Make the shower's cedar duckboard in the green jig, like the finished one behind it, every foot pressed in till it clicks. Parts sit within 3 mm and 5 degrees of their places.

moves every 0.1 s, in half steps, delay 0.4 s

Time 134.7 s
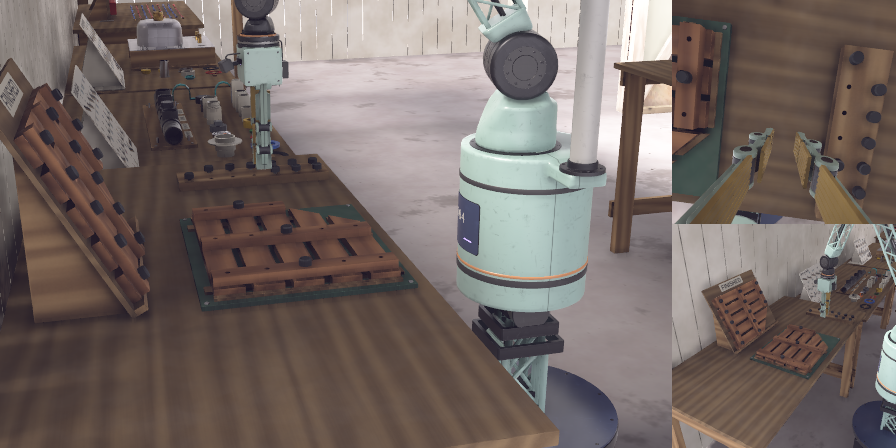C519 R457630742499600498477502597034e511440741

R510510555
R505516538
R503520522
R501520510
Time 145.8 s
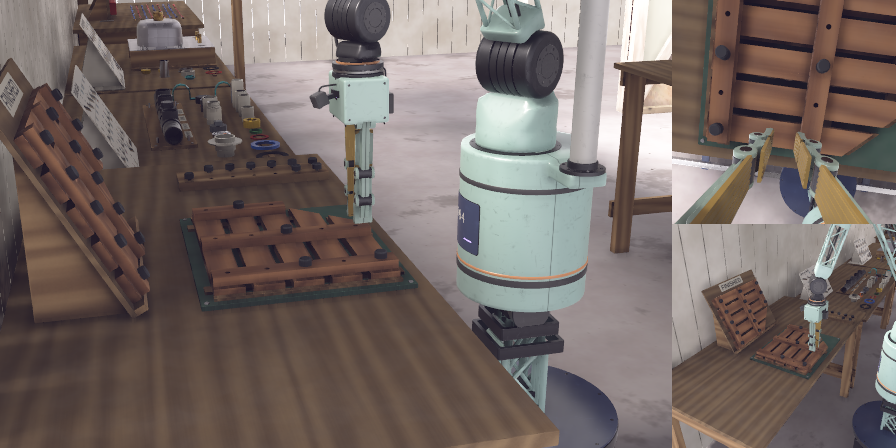C519 R506630652501600498476502597034e539436684

R469500613
R467502613
R467502613
R469502613
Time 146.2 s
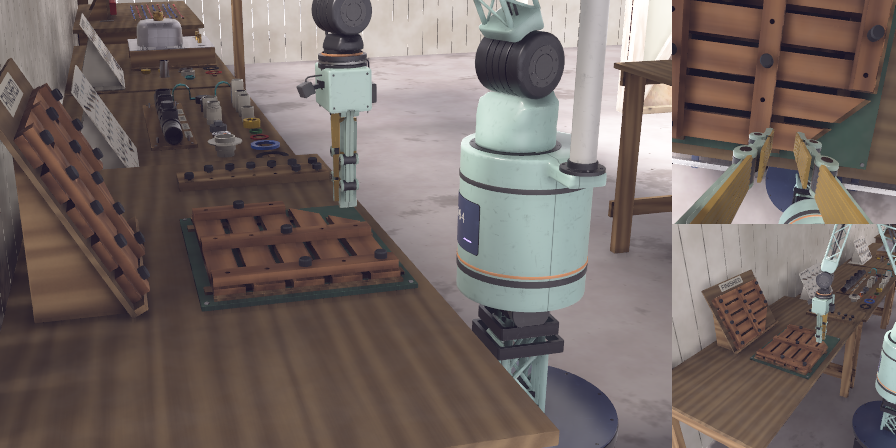C519 R500630674501600497476503597034e533434698

R469500613
R467500613
R467500613
R467500613
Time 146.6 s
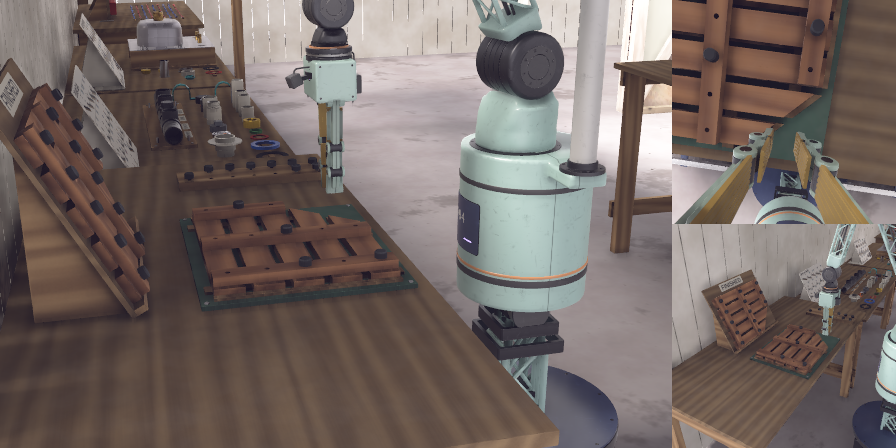C519 R494630697501600497476503597034e528433712

R467500613
R467500613
R467502613
R467502613
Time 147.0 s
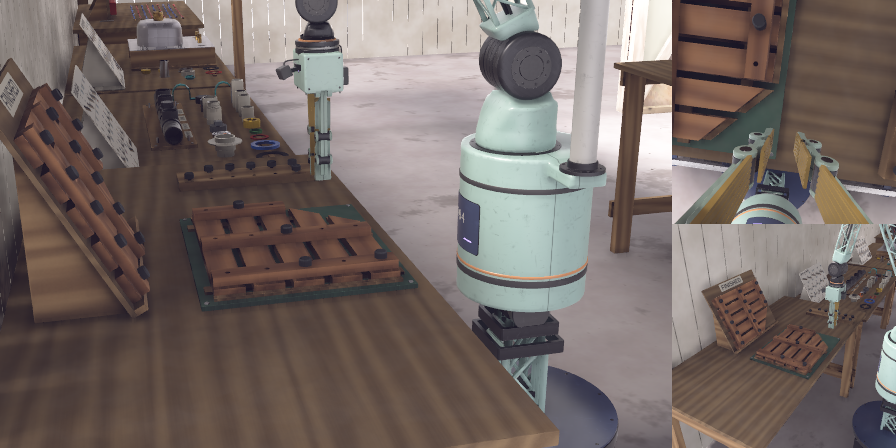C519 R487630720501600497476503597034e524434727

R467502613
R470500607
R471502599
R477506582
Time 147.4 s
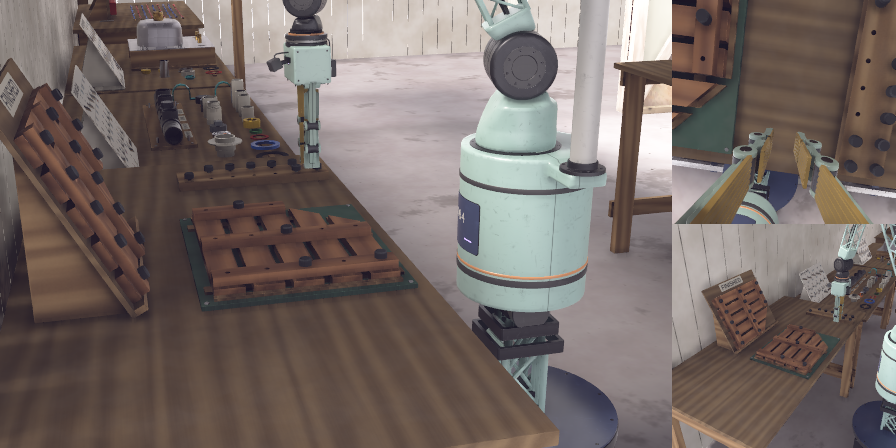C519 R480630743500600497476503597034e522435742

R481512565
R488516544
R490520528
R495518511
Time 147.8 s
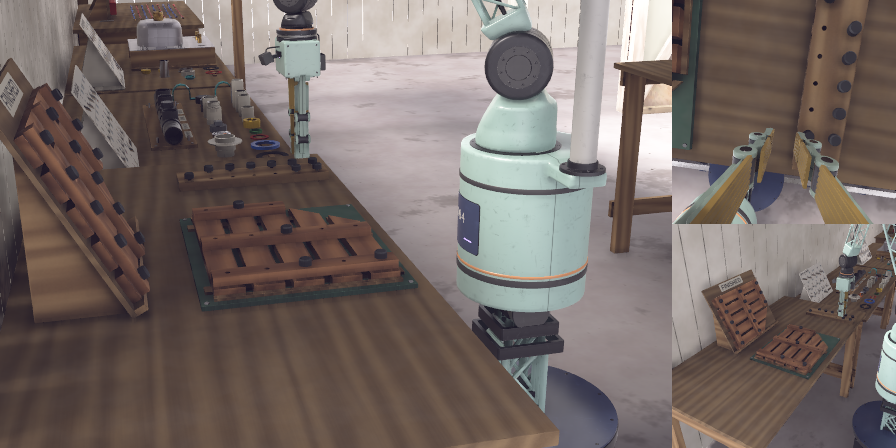C519 R475630762500600497476503597034e520437754

R499514504
hold
R500502500
hold
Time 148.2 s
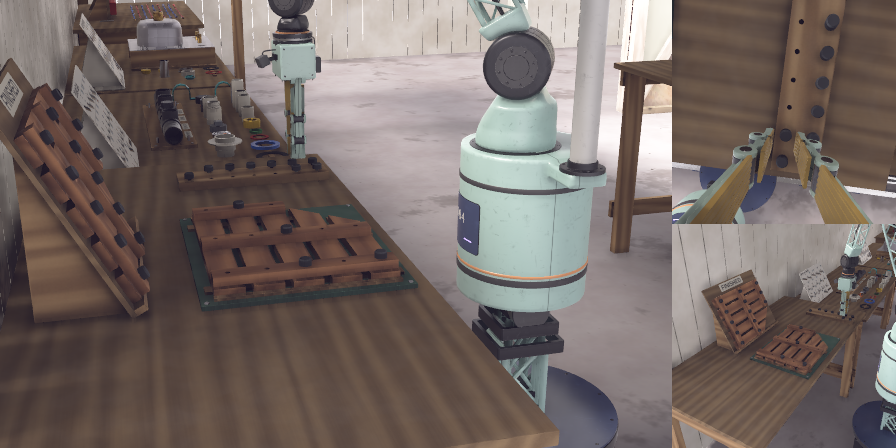C519 R473634769500600499476501597034e515440758

hold
R500514500
R500526500
R498530500
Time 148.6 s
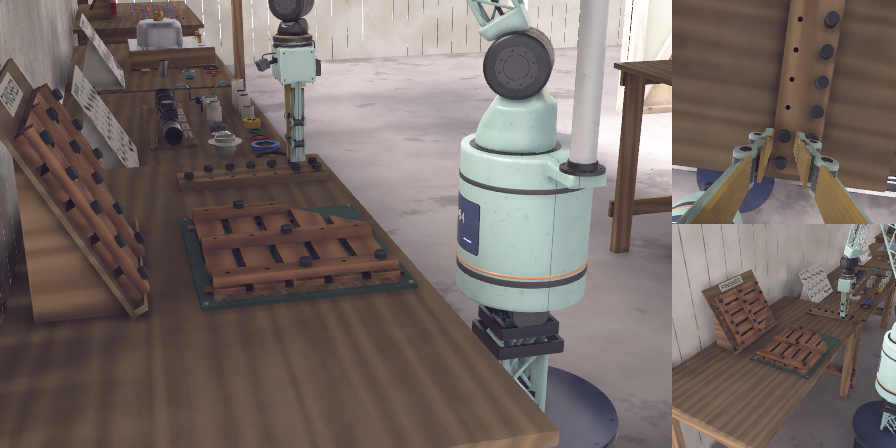C519 R473635769500600500476500597034e515440758

R500520500
R500512500
R500508500
hold
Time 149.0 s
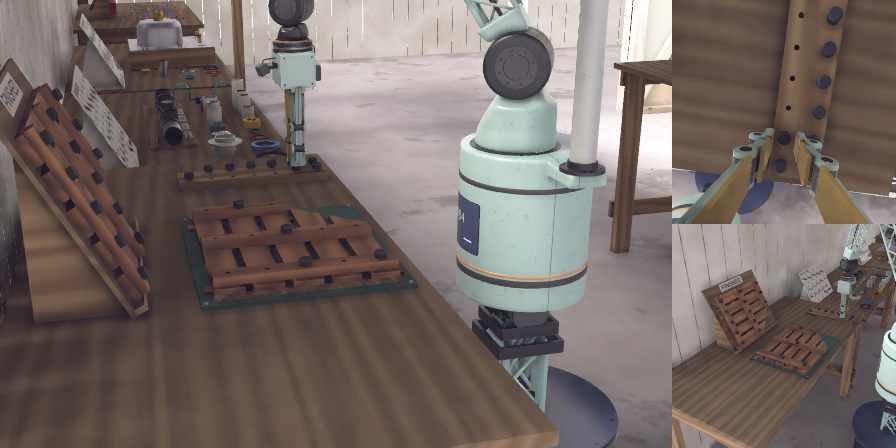C519 R473639769500600500476500597034e511443759

hold
hold
R500500500500500500465
hold
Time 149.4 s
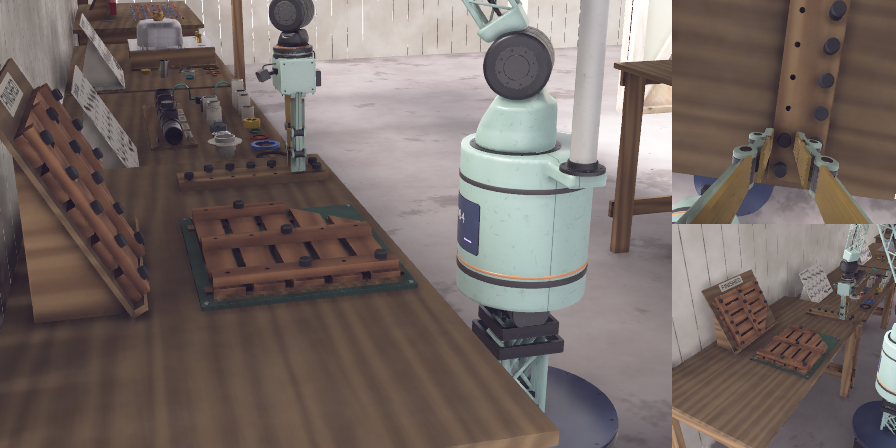C519 R473641769500600500476500597034e509444759

hold
hold
hold
hold
hold
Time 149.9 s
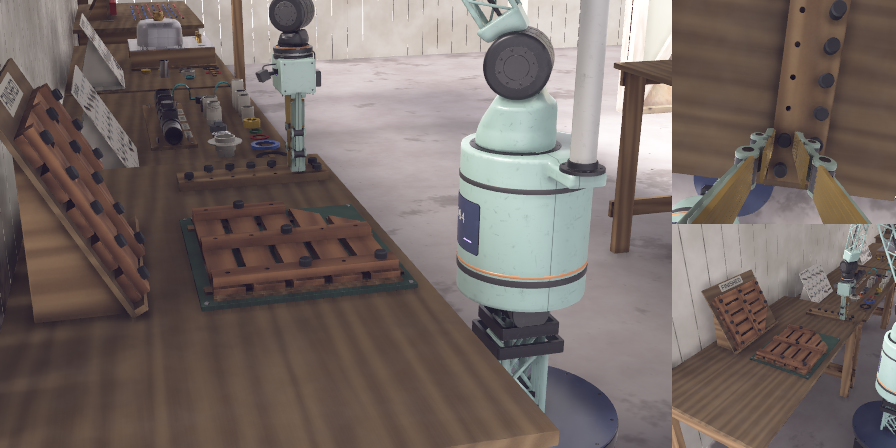C519 R473641769500600500476500597021e509444759

hold
R500490500
R500478500
R500460500
R500450498
R503442490
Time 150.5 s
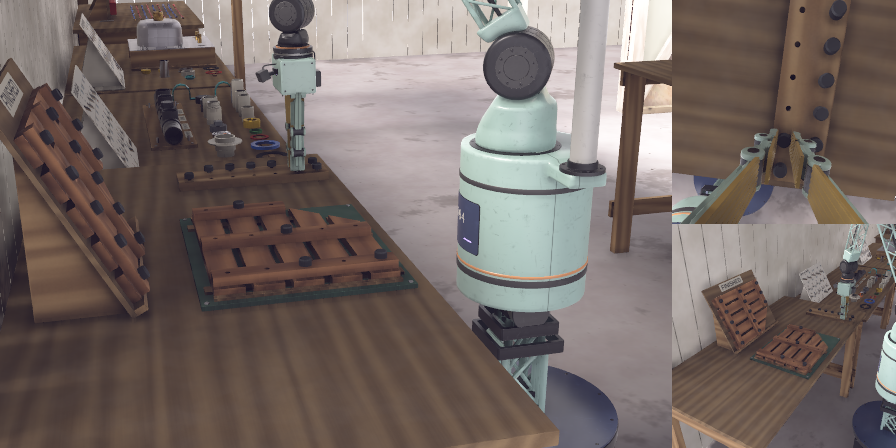C519 R473640769500600500476500597020e509444759

R505444477
R508456456
R511470436
R516486411
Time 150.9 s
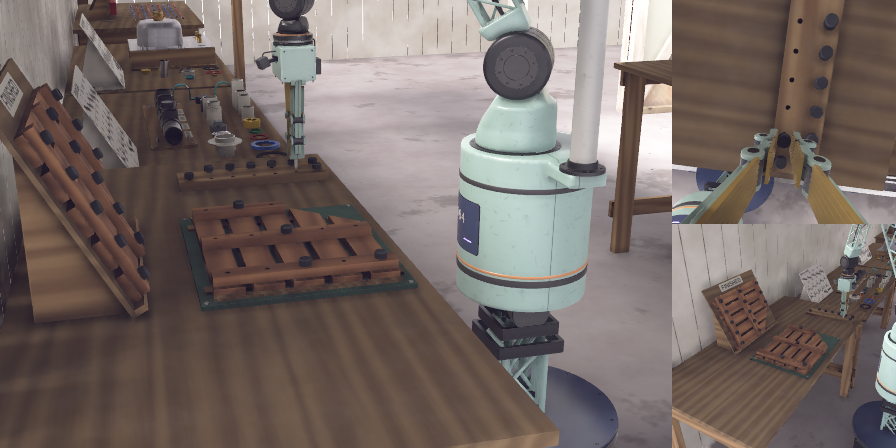C519 R473630768500600500476500597020e519438756

R518496395
R519502386
R523502384
R523500384
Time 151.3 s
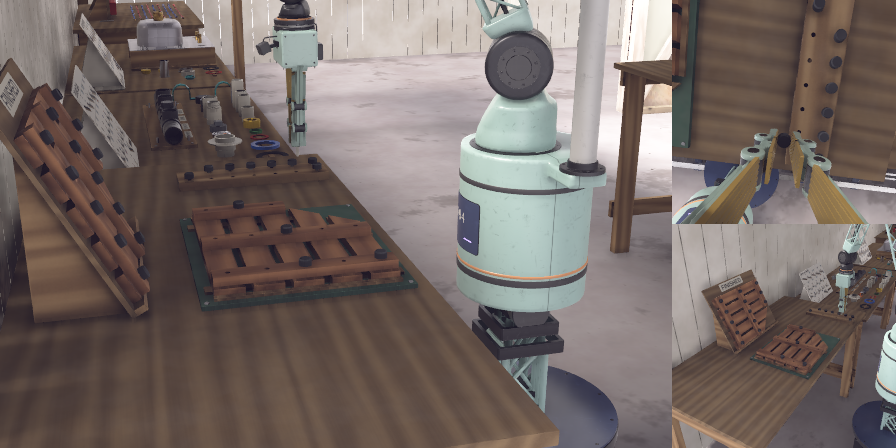C519 R475623756500600501476499597020e527433747

R523500384
R521502384
R521502384
R521502384
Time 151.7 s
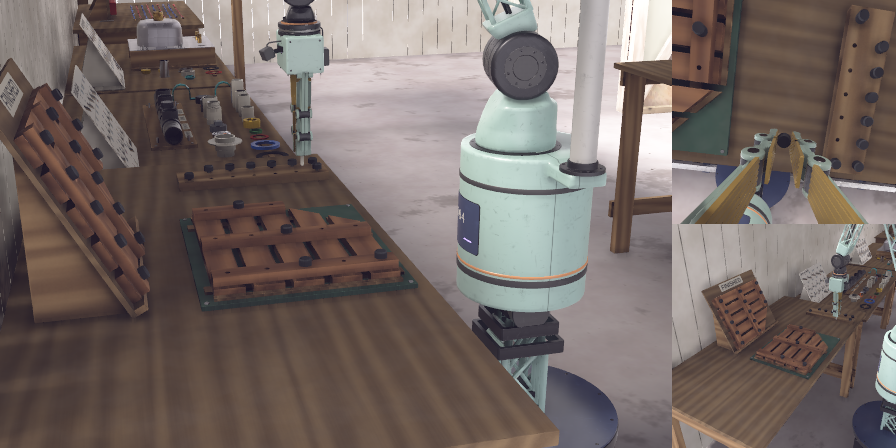C519 R479623733500600503476497597020e529431733

R523500384
R521500384
R523500384
R523502384
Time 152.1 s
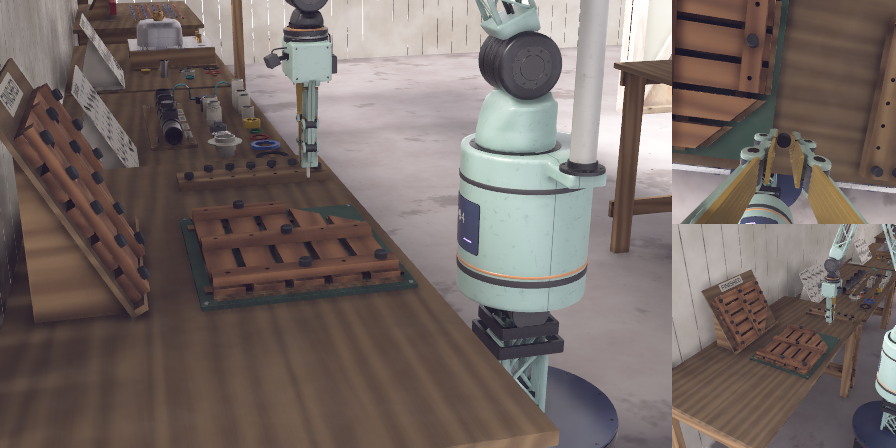C519 R483624709499600503476497597020e531431719

R523502384
R521502384
R521502384
R521502384
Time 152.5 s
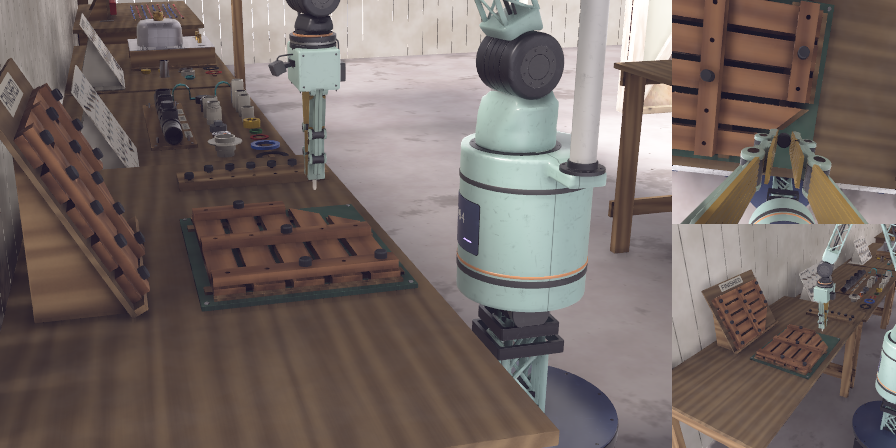C519 R488623686499600503476497597020e534432706

R521502384
R521502384
R521502384
R522500382
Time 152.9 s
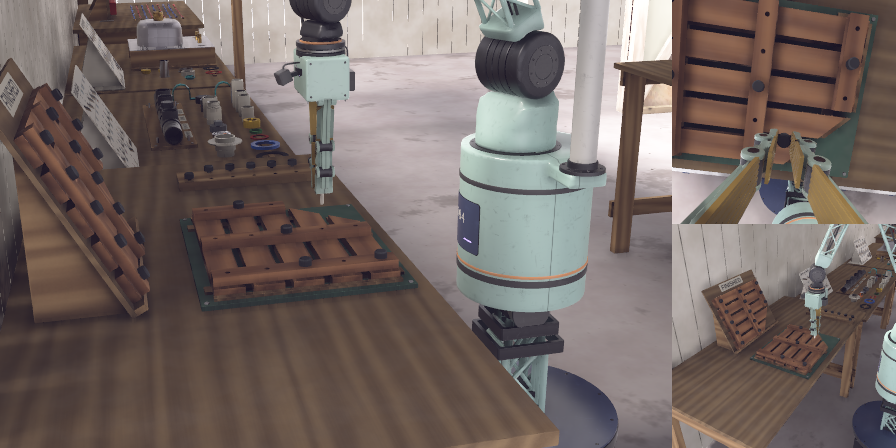C519 R492623663499600503476497597020e536434693

R523500384
R519502390
R517504401
R515508417
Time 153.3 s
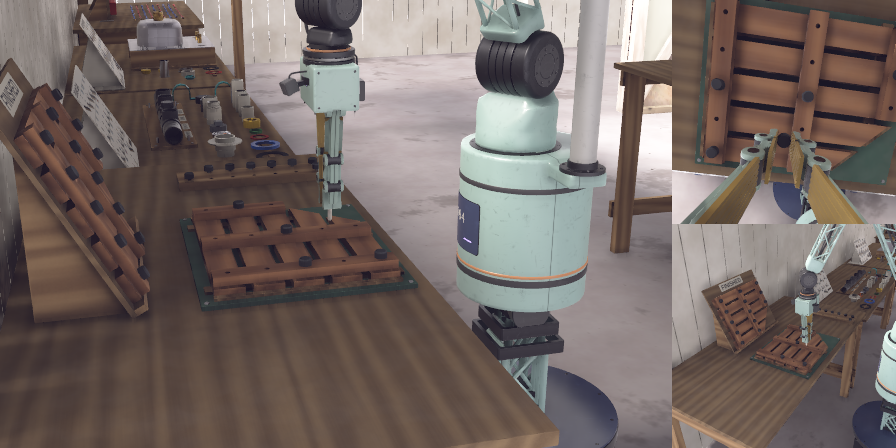C519 R496623639499600502476498597020e539438680

R511512434
R508516455
R504522473
R500520488
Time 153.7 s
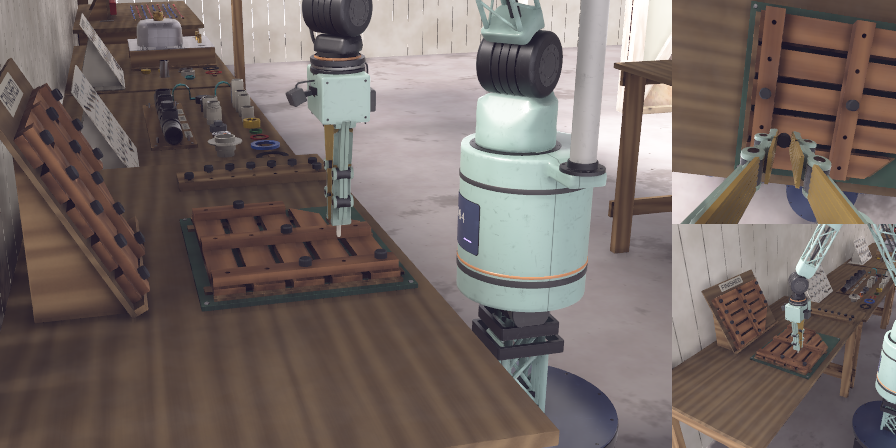C519 R499624619500600502476498597020e541442669

R499514496
R500508500
hold
hold
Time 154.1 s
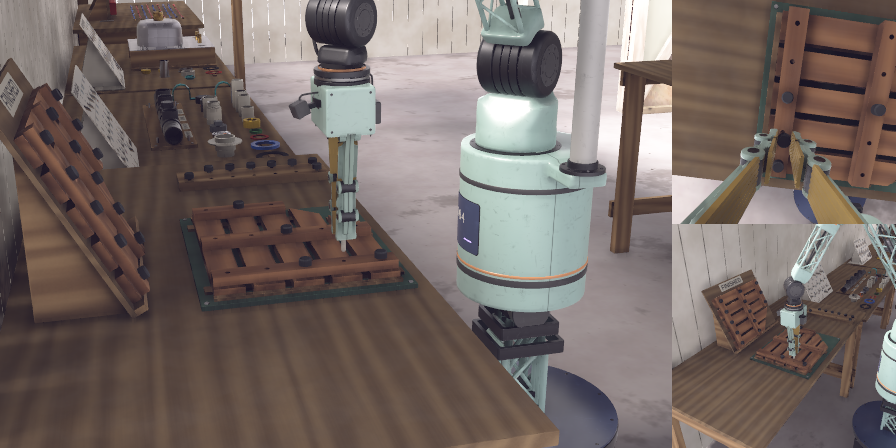C519 R501628612500600501476499597020e540445664

hold
R500506500
R500514500
R500518500
R500518500
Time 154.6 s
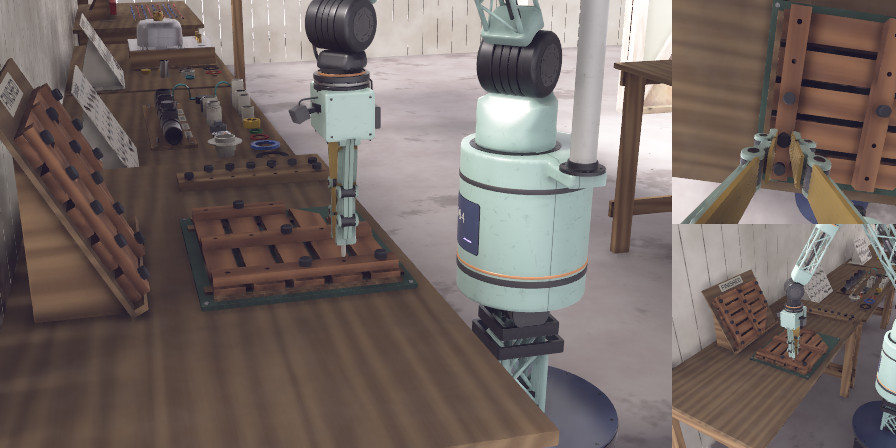C519 R501629612500600500476500597020e540445664

R500520500
R500524500
R500526500
R500528500
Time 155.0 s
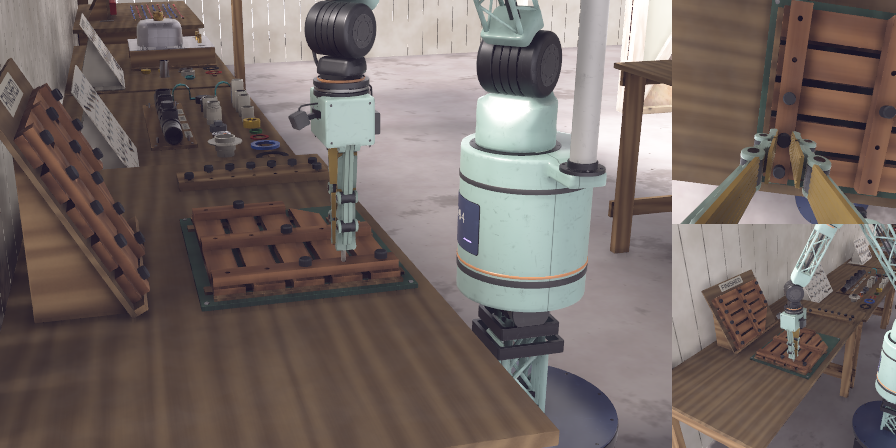C519 R501632612500600500476500597020e538447662

R500528500
R500526500
R500520500
hold
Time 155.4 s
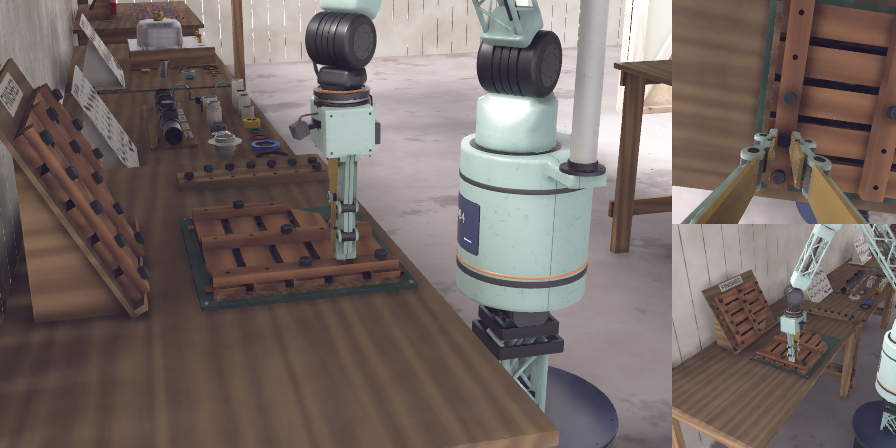C519 R501636612500600500476500597020e536449659

hold
R500512500
R500504500
R500500500
R500496500
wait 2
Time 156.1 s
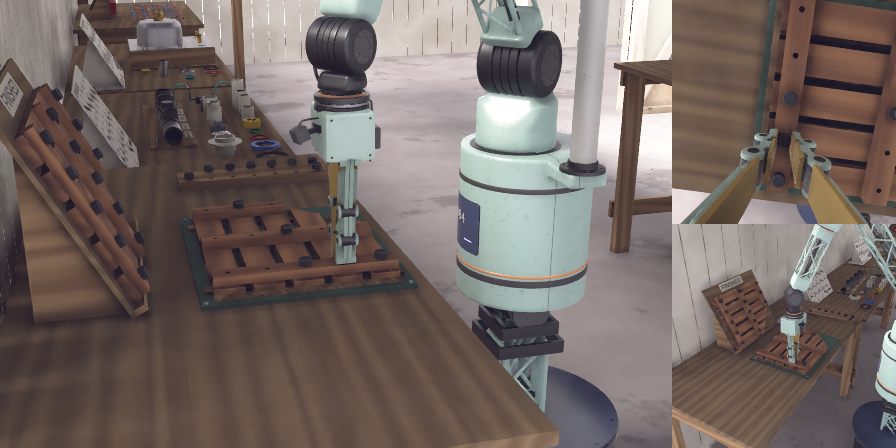C519 R501637612500600500476500597020e536449659

hold
hold
R500500500500500500514
R500502500
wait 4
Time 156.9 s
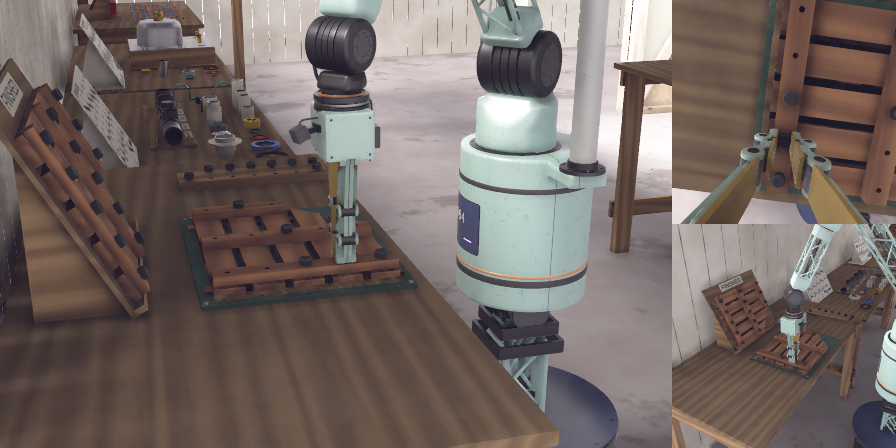C519 R501637612500600500476500597025e536449659

R500494500
R498486500
R495476509
R489472520
R477474537
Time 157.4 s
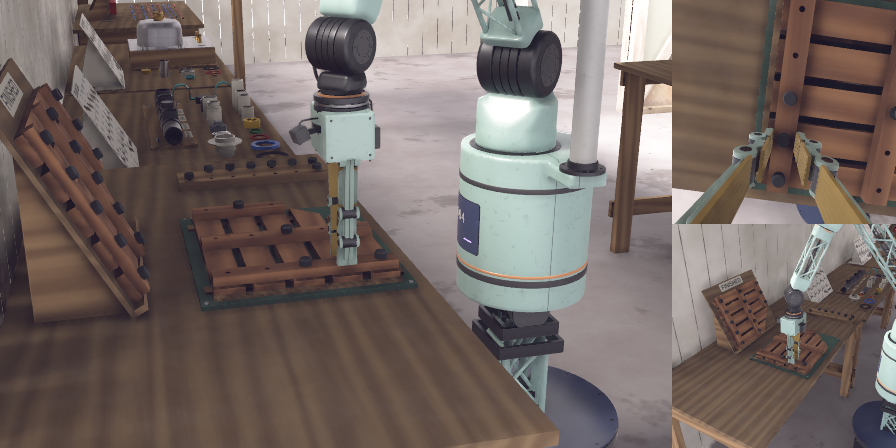C519 R501637612500600500476500597034e536449659

R465480553
R453490573
R445496588
R440502595
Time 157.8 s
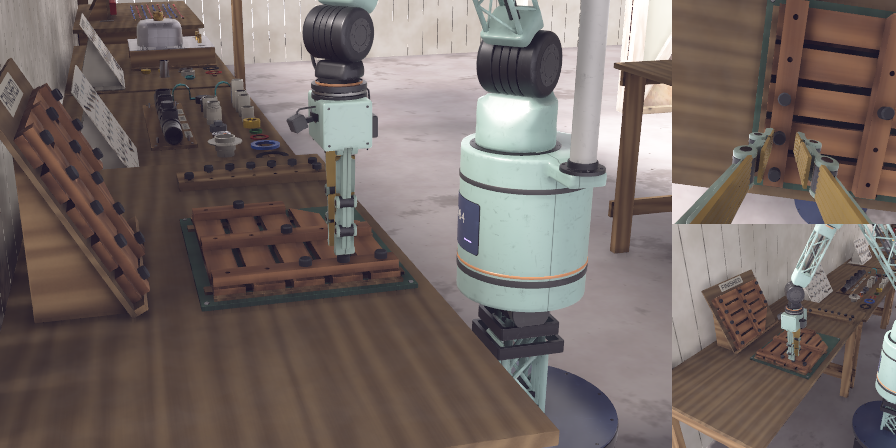C519 R498631616500600500476500597034e537446664

R440500595
R441500597
R441500599
R441500597
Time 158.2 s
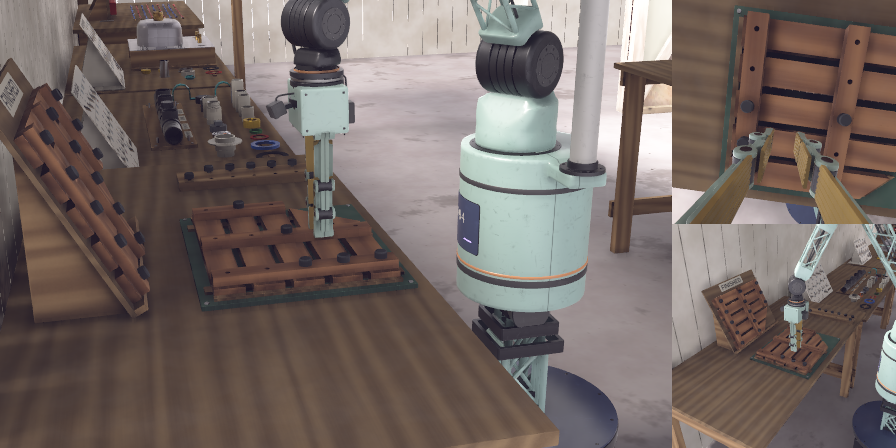C519 R487630633501600499476502597034e530444675

R439500597
R439500597
R439502597
R441502597
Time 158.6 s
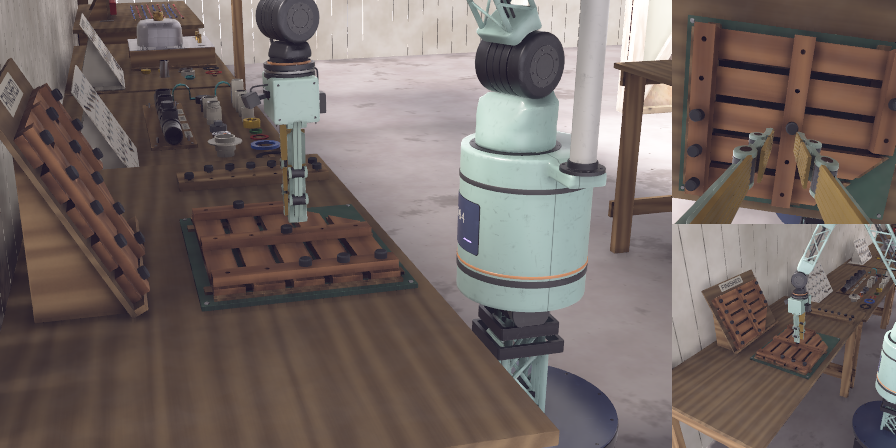C519 R476630653501600498476502597034e523443687

R440502595
R439500597
R439500597
R439500597
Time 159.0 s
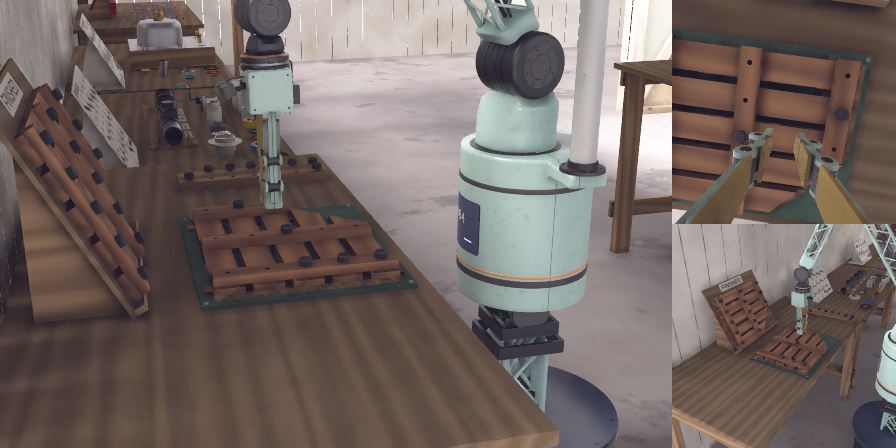C519 R463630673501600498476502597034e515443699

R439500597
R439500597
R441502597
R438500595
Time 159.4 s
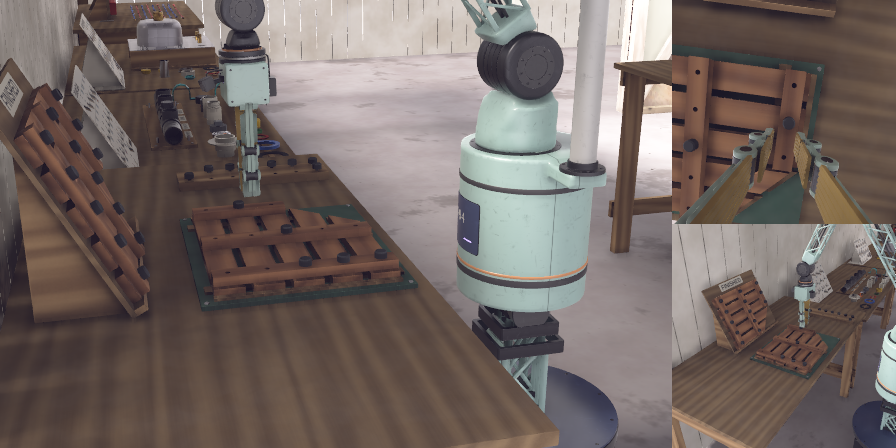C519 R451630692501600498476502597034e508444711

R439502597
R439500597
R439502597
R439502597
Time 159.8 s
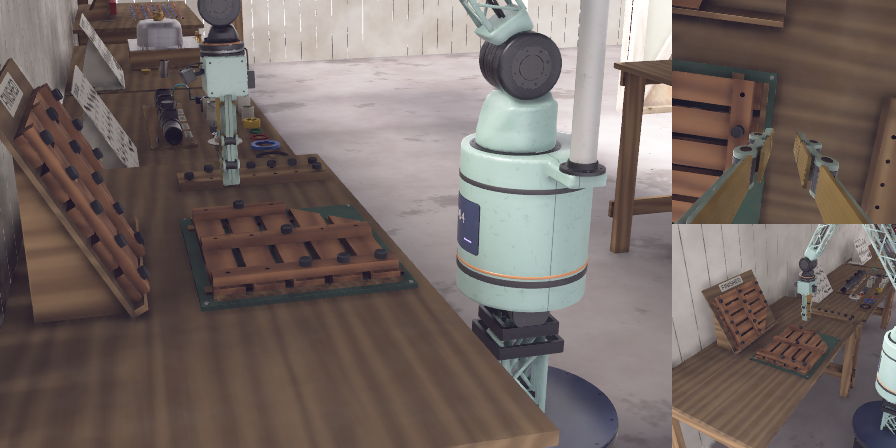C519 R439630712501600498476502597034e502447723

R440500595
R443500588
R447502582505500503500
R455506569
